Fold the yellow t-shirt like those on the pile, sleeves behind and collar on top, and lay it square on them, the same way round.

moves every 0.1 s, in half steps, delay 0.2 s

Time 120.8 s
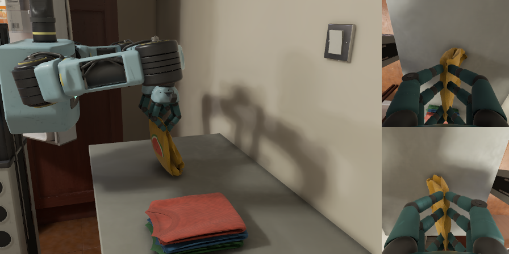C518 R481577514495600501407496464000t519490628i519507627m481509629r481491628e482518437 L470577540497600496593505536004t519510628i519490628m481491628r481509628e435531609

R496436499497500506500 L497436497497500506500i500525485
R496438499497500506500 L497438497497500506500
R496440496497500506500 L494440497497500506500
R494442497497500506500 L494442497e504472493
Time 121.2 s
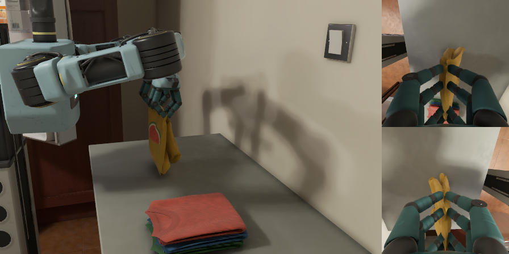C518 R480566514492600500407492464000t519490628i519507628m481509629r481491628e481515438 L470566540494600494593508536004t519510628i519490628m481491628r481509628e436527608

R493446496497500506500 L493446496499500504500e501464493
R493448496 L493448496500500506500e498456493
R491452495499500504500 L493452496e498460493
R491456495499500504500r500526484 L491454495499500504500e498468493
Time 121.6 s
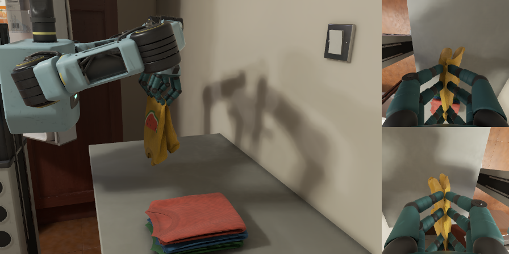C518 R480557514489599498407489464000t519490628i519507628m481509629r481491628e480511439 L469557540491599493593511536004t519510628i519490628m481491628r481509628e436521607

R493462496 L491460495499500504500e497472495
R494474497 L494474497e497482497
R496486499499500501500 L496486499e499490499
Le500498500
